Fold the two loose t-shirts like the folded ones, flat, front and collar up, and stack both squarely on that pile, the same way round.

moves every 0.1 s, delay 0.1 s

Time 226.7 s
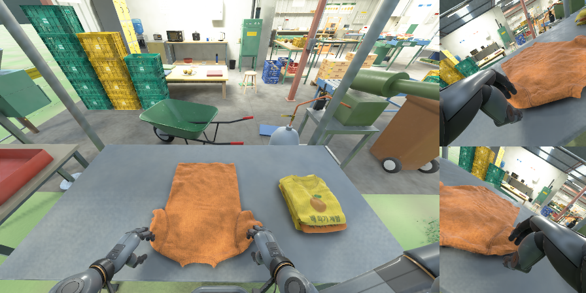C542 R533653288481596519494479598037t517520623i526573625m506573625r485573621e622571264 L436652287520596520490523403036t517480623i526427624m506427624r485427621e388565189 E500542

R519490509499497500500 L482488508501498500500e508498488
R515493508500498500500 L487492508501498500500e510506489
R513495508499498500500 L487493508501498500500e512509488
R513495509499498500500 L488494506e512508488
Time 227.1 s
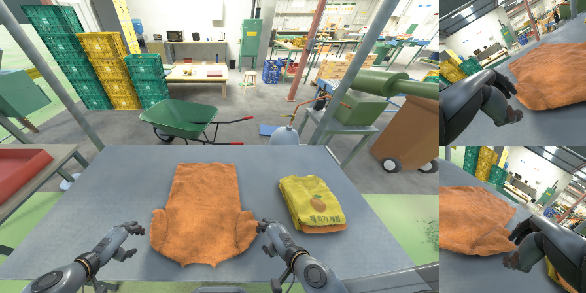C542 R541648291480597517490481598037t517520623i526573625m506573625r485573621e627557256 L428647290520595522493524403036t516480623i526427624m506427624r485427621e391564184 E500542

R515495511499498500500 L488496506500498501500e505504496
R516496512499498499500 L487496508e497499503
R510498508 L490497506500499500500
R504499503
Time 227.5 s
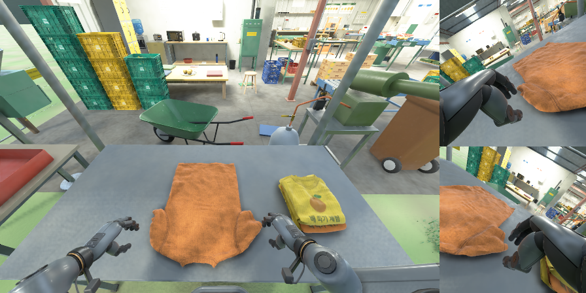C542 R547646296480597514487483598037t517520623i526573625m506573625r485573621e628548251 L422645293519596523495524403036t516480623i526427624m506427624r485427621e393565182 E500542

hold
hold
hold
L500500501
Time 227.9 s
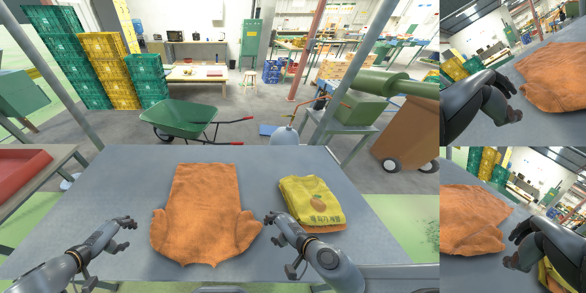C542 R549646296480597514487483598037t517520623i526573625m506573625r485573621e628547250 L421645294519595523495524403036t516480623i526427624m506427624r485427621e392565182 E500542

B504500500
B516500500
B529500500
B533500500
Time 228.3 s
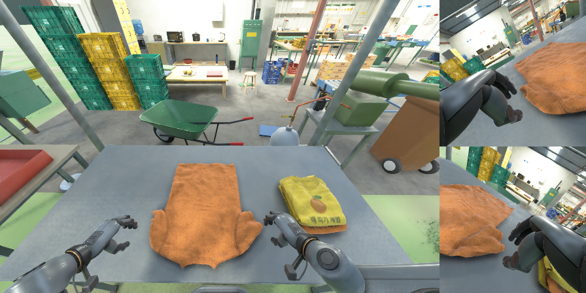C542 R549646297480597515487482597037t517520623i526573625m506573625r485573621e628547254 L421644295519595523496525403036t516480623i526427624m506427624r485427621e393565187 E500542

B526500500
hold
hold
hold
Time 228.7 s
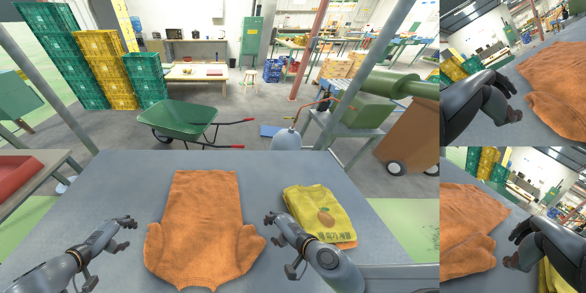C543 R549646295480597513487484598037t517520623i526573625m506573625r485573621e628547246 L421645292519596522495523403036t516480623i526427624m506427624r485427621e392564179 E500542

hold
hold
hold
hold
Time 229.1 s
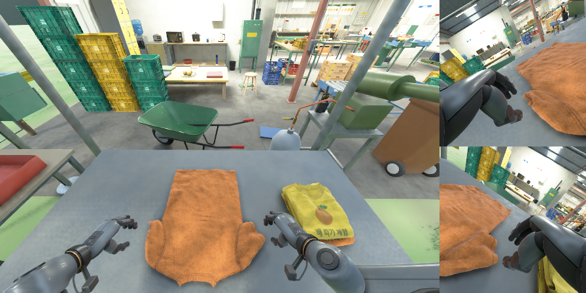C542 R549646296480597514487483598037t517520623i526573625m506573625r485573621e628547250 L421645294519595523496524403036t516480623i526427624m506427624r485427621e392565183 E500542

hold
hold
hold
hold
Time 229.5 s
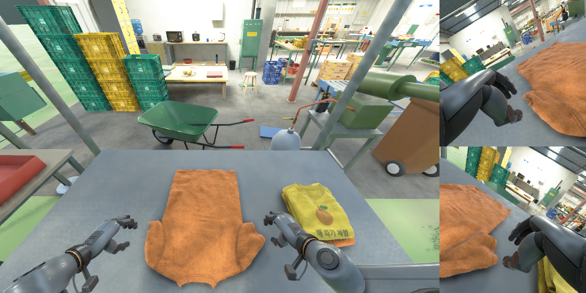C542 R549646296480597515487483598037t517520623i526573625m506573625r485573621e628547250 L421645294519595523496524403036t516480623i526427624m506427624r485427621e392565183 E500542

Le504504497
Le508508493
L500499499e510510492
Le511511492
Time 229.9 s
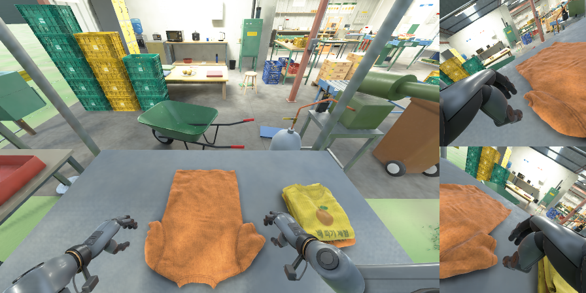C542 R549646296480597514487483598037t517520623i526573625m506573625r485573621e628547250 L421645294520595523496524403036t516480623i526427624m506427624r485427621e394567181 E500542

Le513513492
L499500501e516516491
Le518518491
R497498503500498500500t500498500i500502500m500502500r500502500 L500498503500501501500t500498500r500501500
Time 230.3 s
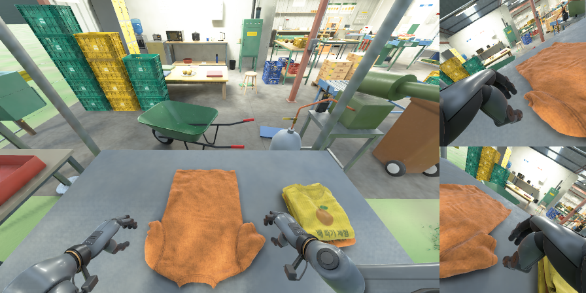C542 R549646296480597514487483598037t517520623i526573625m506573625r485573621e628547250 L421645294520595522495524403036t516480623i526427624m506427624r485427621e402574176 E500542

R493494509499494499500 L500494509500504502500t501489498i500505499m500503499e491502509
R489491515499492497500 L499493514499507502500t500497500i500501500m500501500e478494518
R486490518499490497500 L499493516498508502500t501489498i500506499m500503499e473489523
R484490518499489497500 L499491518499509502500t500505501i500499501m500500501e471485527
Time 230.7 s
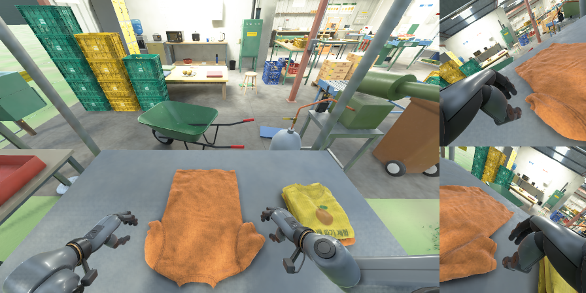C542 R546644300481597512479484597040t517518623i526575625m506575625r485575621e628546251 L421643297519596521489523403028t517473622i526430624m506429624r485428621e397574180 E500542

R484490517499489497500 L500491518499510502500
R482490515499488497500 L500491519499510502500m500499501
R480491514499488497500 L500492520498510502500
R478493512499487497500 L500492521498511502500
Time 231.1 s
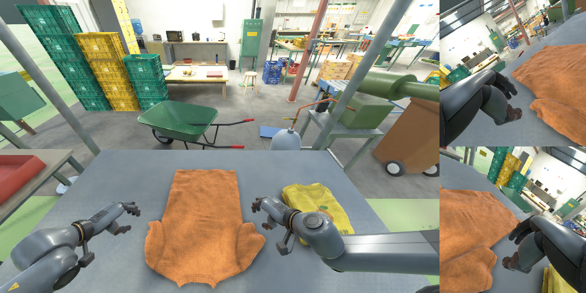C542 R539639307484598507462487592040t517518623i526575625m506575625r485575621e626545257 L421639305519597516475521406032t517477623i526429625m506429625r485428621e385566194 E500542

R476495509499486496500 L499493523499512503500
R474496505499486496500e487497531 L500494523499512503500e486462550
R471498501500486497500e485498532 L500495524498512503500e491463552
R473500498500487498500e484500529 L500497523499511503500e497467549
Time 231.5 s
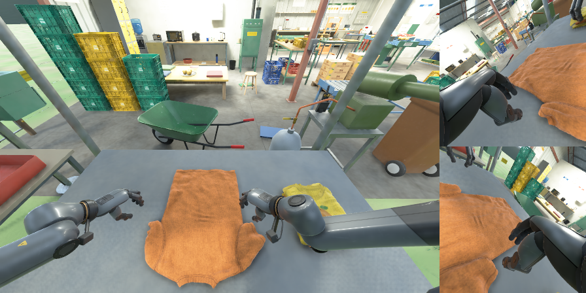C542 R528637311488599502443491582040t517518623i526575625m506575625r485575621e622545269 L421636314517598511458517411033t517478623i526429625m506429625r485428621e376550214 E500542

R477501497500489498500 L501498519499509502500e501475540
R479500497501491498500 L502500515499507501500
R479500497501491498500 L499499513499506502500e505481532
R480500497500492499500 L495497513500505503500e501497516
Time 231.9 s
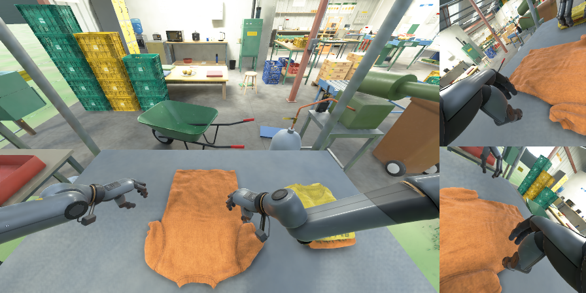C542 R518637310491600501430493571040t517518623i526575625m506575625r485575621e616545280 L422635323516599507444514418033t517478623i526429625m506429625r485428621e376538233 E500542

R480501497500492499500 L499498514500506502500e495520502
R479501496500492499500 L504500514500507501500e493534499
R478501495500491498500 L505501515500507502500
R471501494501489498500 L505502520499509503500
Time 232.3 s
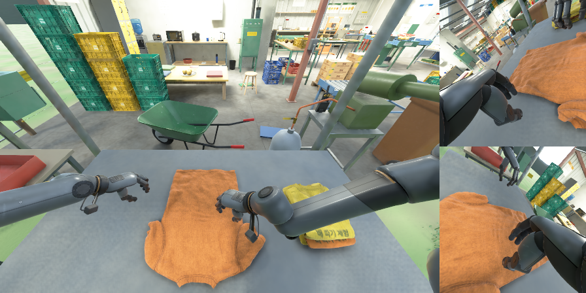C542 R508638308494600500420495560040t517518623i526575625m506575625r485575621e606544291 L422635330513599505435512425033t517478623i526429625m506429625r485428621e374548237 E500542

R463502493501486497500 L507502526499512503500
R458503492500484497500e454492531 L510503528500513503500
R457503492500484497500 L510504528500513504500
R459503492500486498500 L511504528500512504500
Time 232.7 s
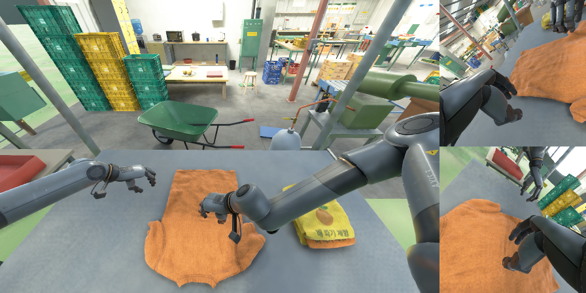C542 R494639305498600500410498544040t517518623i526575625m506575625r485575621e593543301 L424636339509600502424508436033t517478623i526429625m506429625r485428621e374564243 E500542

R461503492500488499500 L513504527500512504500
R462503492501491500500 L515504526500512504500
R463505492501492500500 L514504526500512503500
R463506493500493500500e460504507 L512505525500511503500
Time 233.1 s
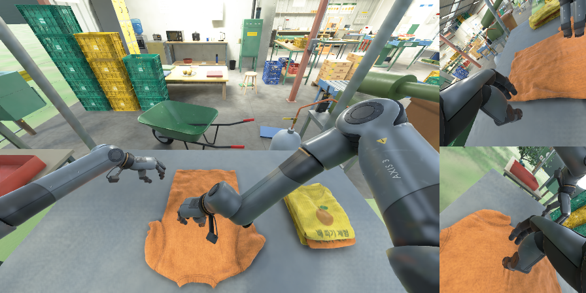C542 R476641302500600500404500526040t517518623i526575625m506575625r485575621e573542309 L430638351504600500413503451033t517478623i526429625m506429625r485428621e380576258 E500542

R463506494500493500500e462502505 L512506524500510503500
R464507493500493501500e462505502 L513508523501509502500
R466507493500493501500e465506500 L513509522501508500500
R468508494500494500500e466508498 L513511521500507500500
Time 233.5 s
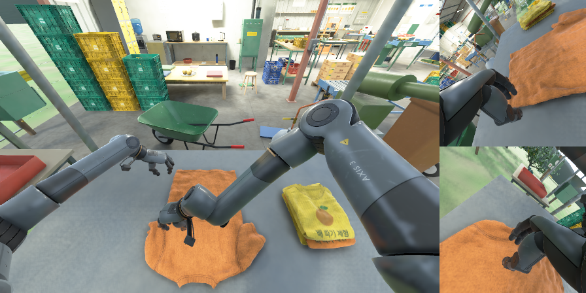C542 R460644299501600500401500515040t517518623i526575625m506575625r485575621e556543311 L436641362500600500406500466033t517478623i526429625m506429625r485428621e389581271 E500542

R468507494500494500500e468505497 L514512519500507500500
R470507494500495501500e468504495 L514513518500506500500
R472508494500495501500e471505494 L513513517501506500500
R474507494500495500500e473506493 L513513515501505501500
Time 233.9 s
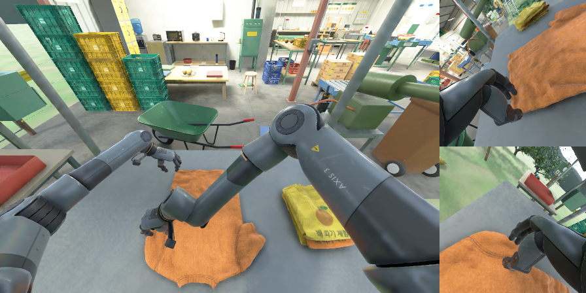C542 R446648297500600500400501507040t517518623i526575625m506575625r485575621e540545310 L442647370501600499403500476033t517478623i526429625m506429625r485428621e399585282 E500542

R477505495500496500500e477505493 L512511514500504501500
R486503498e488503496 L507506509500503500500
R496501499501499501500e497502499
Re500501500
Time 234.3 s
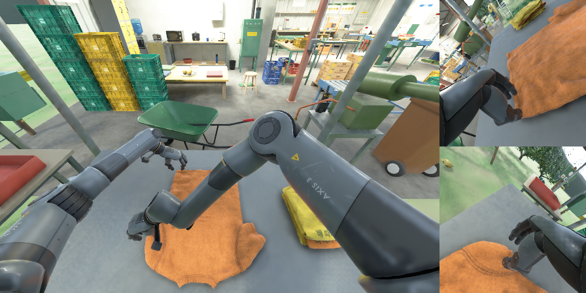C542 R436650295501600500400501501040t517518623i526575625m506575625r485575621e531547307 L446651376500600499401500483033t517478623i526429625m506429625r485428621e408586290 E500542

hold
hold
R500505500 L500504499
R499510500 L500509498
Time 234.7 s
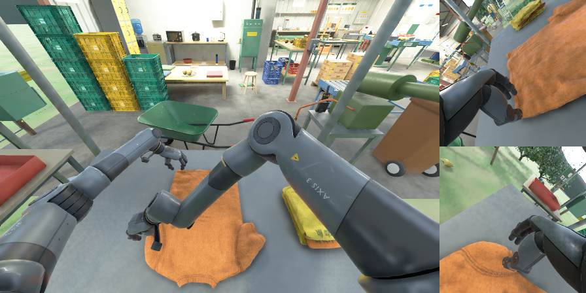C542 R436650295500600501400500500040t517518623i526575625m506575625r485575621e531547307 L446651376500600500401500483033t517478623i526429625m506429625r485428621e408586290 E500542

R498513499 L500511497
R498514499 L500512497
R499516500 L500513498
R500516499 L500514499
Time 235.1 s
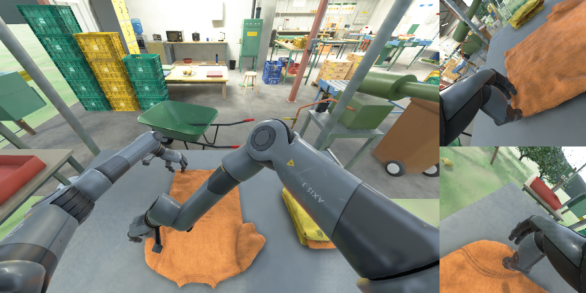C542 R435655295500600500400500500040t517518623i526575625m506575625r485575621e530552307 L446655375500600500401500483033t517478623i526429625m506429625r485428621e409587289 E500542

R500516500 L500514499
R500515500 L501513499
R500513500 L500511500
R500511500 L500509500
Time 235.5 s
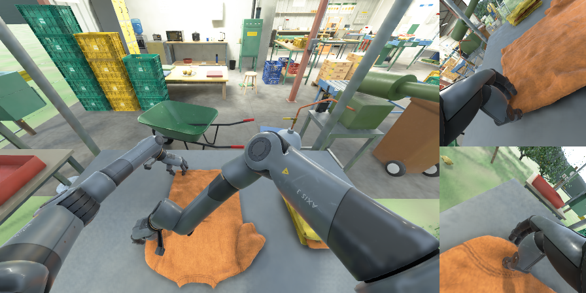C542 R435662294500600500400500500040t517518623i526575625m506575625r485575621e530559306 L446662374500600499401500483033t517478623i526429625m506429625r485428621e411589290 E500542

hold
R501503500
Li500499500
Rt501500501 Lm500499500
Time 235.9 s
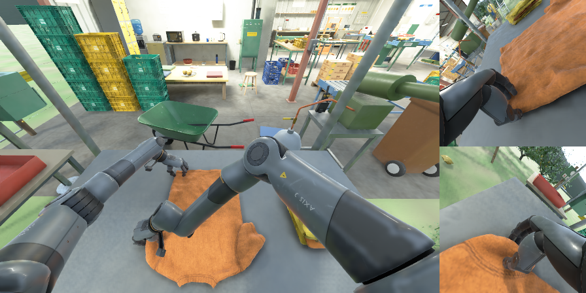C542 R435664295500600501400500500040t516518623i526575625m506575625r485575621e529561306 L446663375501600500401501483032t517478623i526429625m506429624r485428621e412590291 E500542

Rt501503501i500497500m500497500r500497500 L500503500t500497500i500502500m500502500r500504500
R502503501t501505501i500495500m500495500r500495500 L501503500t500495500i500504500m500504500r501506500
R504503501m500495500 L503502501
R504503501t501505500i500495500m500495500r500495500 L503502501t500496500i500504500m500504500r501506500
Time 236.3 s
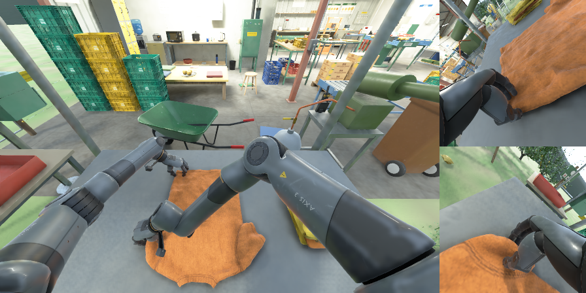C542 R435664295500600501400500500037t516520624i526573625m506573625r485573621e529561306 L447663375501600500401501483028t517476623i526431624m506431624r485431621e412590291 E500542

R503503500t500505500i500495500m500495500r500495500 L503502501t500497500i500504500m500504500r501506500
R503503500t500505500i500495500m500495500r500495500 L503502501t500497500m500504500r501506500
R503503500t500505500i500495500m500495500r500495500 L503502501t500497500i500503500m500504500r501506499
R503503501t500505500i500495500m500495500r500495500 L502502501t500496501i500503501m500504501r501506499
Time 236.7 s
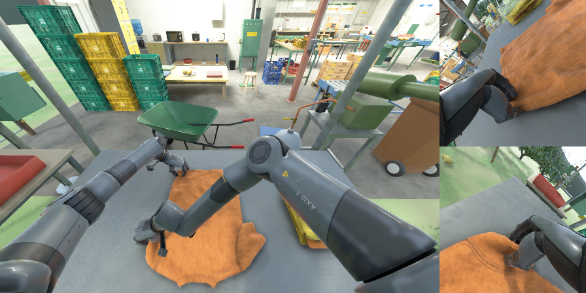C542 R437664295500600501400500500025t516525624i525567625m506567625r486567621e531561306 L448663375500600500401500483019t517472623i525437624m506437624r486438621e413590291 E500542

R503503501t501505500i500495500m500495500r500495500 L502502501t500496500m500503501r501506500
R503503501t501505500i500495500m500494500r500495500 L502502501t500495500i500503501m500504501
R503503501t500505500i500495500m500494500r500495500 Lt500494499i500504500m500505500r500505500
R503503500t500505500i499495500m500494500r500495500 L501502500t500495500i500505500m500505500r501506500
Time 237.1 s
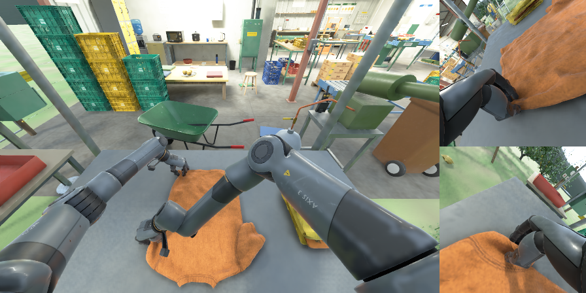C542 R438664295500600501400500500014t517530624i525561625m506561625r486561621e532561307 L449663376500600500401500483010t517468624i525441625m506442624r487445621e414590291 E500542

R503503500t500505500i499494500m500494500r500495500 L500502500t500495500i500505500m500505500
Rt500506500i499494500m500494500r500495500 Lt500495500i500505500m500505500r500504500
R502503501t500506500i499494500m500494500r500494500 Lt500494500i499506500m500505500
Rt500503499i499493499m500493499r500494500 Lt500493500i499506499m500506500
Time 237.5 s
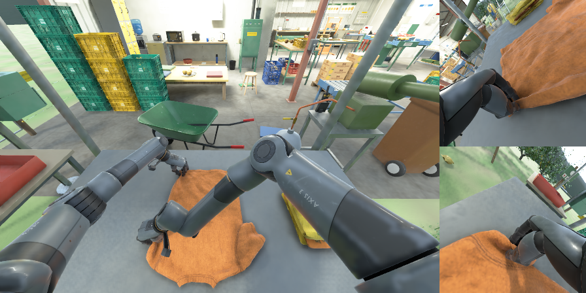C542 R439664295500600501400500500003t516535624i524555625m506554626r487554621e533561307 L450663376500600500401500483001t517464624i524446625m506447625r487451621e413590291 E500542

Rt501509498i499493498m500496498r501494500 Lt501489497i499507498m500503499
Rt503525490i499484493m500491495 Lt503472489i499516494m500509496
Rt506539481i498477489m500487493 Lt506458478i498525488m500514492
Rt507543477i498475487m500486492 Lt507455475i498527486m500516492
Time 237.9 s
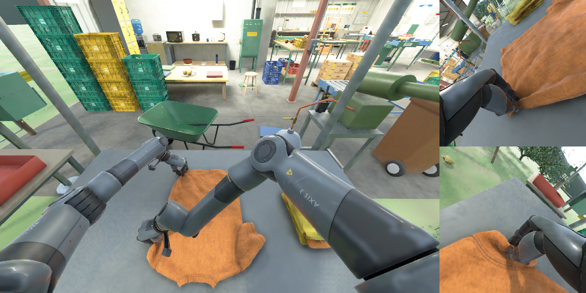C542 R439664295500600501400500500000t516536624i524552625m506552626r487548621e534562307 L450663376500600500401500483000t516463625i524448625m506448626r487452621e413590291 E500542

hold
R500503501
Ri498474487m500485492
Rt507541477
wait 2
Rm500484491
hold
R500502501
R501497501 L499500500
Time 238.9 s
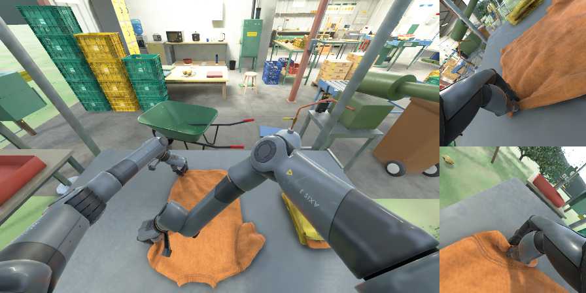C542 R439664295500600501400500500000t515538624i524552625m506553626r487547621e534562307 L450663376500600500401500483000t516463625i524449625m506449626r487452621e413590291 E500542

R501491501 L500496500
R502487501 L501493500
R503485499 L503492500
R505485499 L504491500500501500500
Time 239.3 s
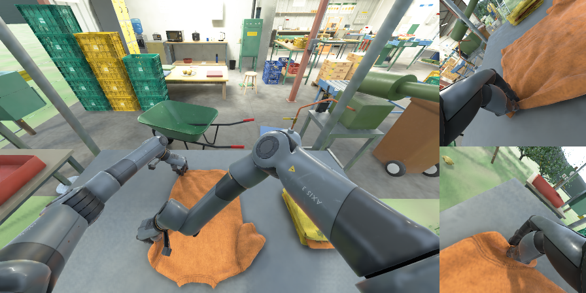C542 R440661294500600500400500500000t515538624i524552625m506553626r487547621e535558308 L450661375500600499401500483000t515463625i524450625m506449626r487452621e413590290 E500542

R507485500 L505490501
R509485500 L507491501500502500500
R512485500 L508493501500503501500
R515487500 L510495501500503502500
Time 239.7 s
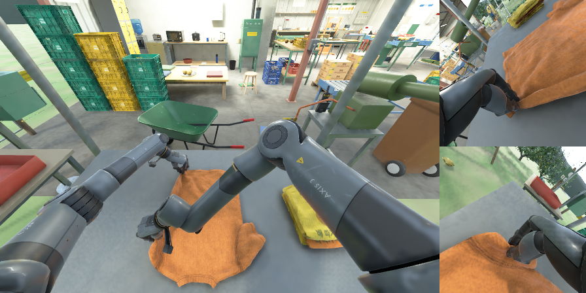C542 R443654294500600501400500500000t515538624i524552625m506553626r487547621e538552309 L452658376500600499401500485000t515463625i524450625m506449626r487452621e412589291 E500542

R517489500499500501500 L511496501500503503500
R519491500499500503500 L511498500500502504500
R521493500500500505500 L511499500500502504500
R522496500500500505500 L510499501500502504500
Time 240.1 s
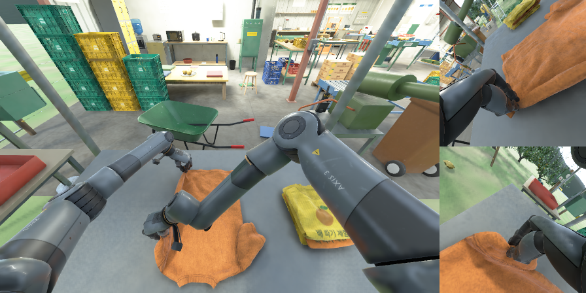C542 R450649295498600500400498500000t515538624i524552625m506553626r487547621e547550311 L456656376496600499401496489000t515463625i524450625m506449626r487452621e414588293 E500542

R522498499500500505500 L509500500499502504500
R520500499500500506500 L507501499499502504500
R519502500500500507500 L507501500500501504500
R519505500500500508500 L507501500500501505500
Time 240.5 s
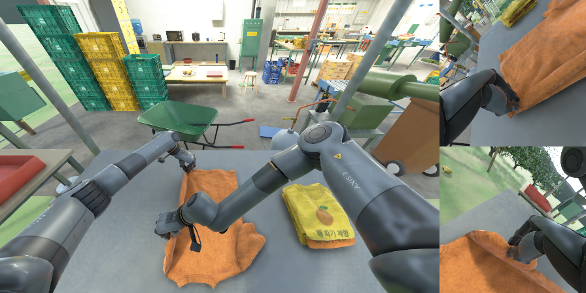C542 R459648294489599500401489501000t515538624i524552625m506553626r487547621e564557311 L460656376490599499401490492000t515463625i524450625m506449626r487452621e417587295 E500542

R519507500500500508500 L507502500500502505500
R518507500500500507500 L506502500500502504500
R516508500500500507500 L506503500500501504500
R514510500500500507500 L505503500500501504500
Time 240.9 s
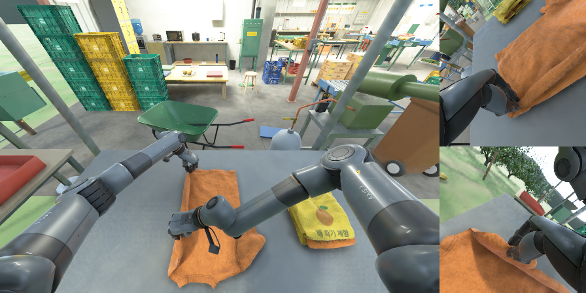C542 R466650294478597500403478501000t515538624i524552625m506553626r487547621e580569305 L462657376483599499402483494000t515463625i524450625m506449626r487452621e419587296 E500542

R513511500500500506500 L505503500500501503500m500515491
R512512500500500506500 L505504500500501503500
R510513501500500505500 L504504500500501503500
R509513501500500505500 L504504500499501503500
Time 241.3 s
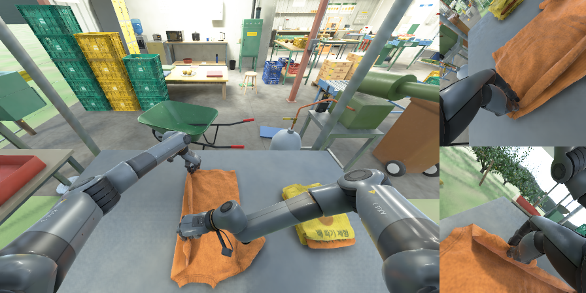C542 R472655294468595500405468501000t515538624i524552625m506553626r487547621e591581295 L465658376478597499403478496000t515463625i524450625m506449626r487452621e422587297 E500542

R507511500500500504500 L503503500500501503500
R505507499
R502502500500500501500 L501500500500500500500
hold
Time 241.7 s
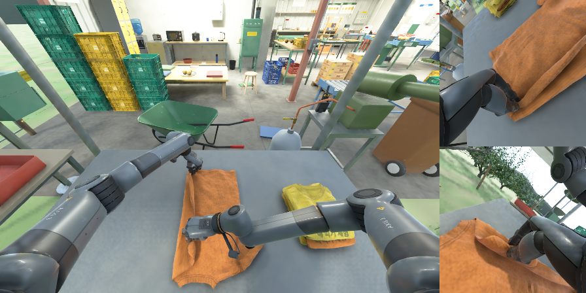C542 R475659294463593500407463500000t515538624i524552625m506553626r487547621e595588288 L466659376474597499404474497000t515463625i524450625m506448626r487452621e424587298 E500542

R499500500 L500500500
hold
hold
hold
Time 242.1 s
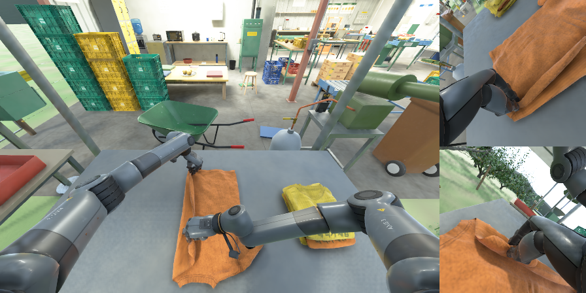C542 R475659294462593500407462500000t515538624i524552625m506553626r487547621e596588288 L466659376474597499403474497000t515463625i524450625m506448626r487452621e424587298 E500542

hold
R496496499500500498500
R493493499500500497500 L500500500500500499500
R491494500500500496500 L501501500
R491497500500500496500 L500501500500500499500
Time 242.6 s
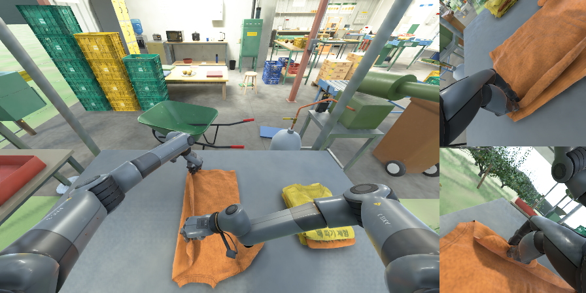C542 R473657294466594500406466501000t515538624i524552625m506553626r487547621e592584293 L466660376475597499403475497000t515463625i524450625m506448626r487452621e424587298 E500542

R492499499500500496500 L501500500500500499500
R493502499500500495500 L501500500500500499500
R494506500500500496500 L501500500500500499500
R496508500500500497500 L500501500500500499500
